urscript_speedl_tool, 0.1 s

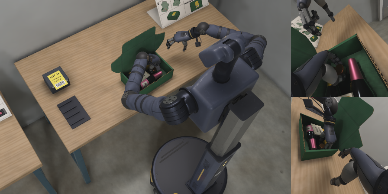R 245 1590 1311, -14 99 2, -98 -14 10, 82, tips 15 -2 124, 24 95 126, 7 96 125, -10 40 66, -22 39 60. L 114 1690 1227, 0 100 0, -63 0 -78, 31, tips 15 -23 124, 23 -68 125, 6 -69 125, -10 -43 56, -22 -42 51. Base. Camera 2502, 3 86 52, 100 -4 0

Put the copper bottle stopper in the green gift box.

speedl(in_tool([0.000, 0.000, 0.000, 0.00, 0.00, 0.00]), a=5) # right
rq_move(37) # right
set_thumb([0.000, 0.000, 0.000]) # right
set_index([0.000, 0.000, 0.000]) # right
set_middle([0.000, 0.000, 0.000]) # right
set_ring([0.000, 0.000, 0.000]) # right
set_little([0.000, 0.000, 0.000]) # right
speedl(in_tool([0.000, 0.000, 0.000, 0.00, 0.00, 0.00]), a=5) # left
rq_move(162) # left
set_thumb([-0.001, 0.016, 0.000]) # left
set_index([0.001, -0.013, -0.001]) # left
set_middle([0.000, -0.014, 0.000]) # left
set_ring([0.000, 0.000, 0.000]) # left
set_little([0.000, 0.000, 0.000]) # left
set_base([0.000, 0.000, 0.00])
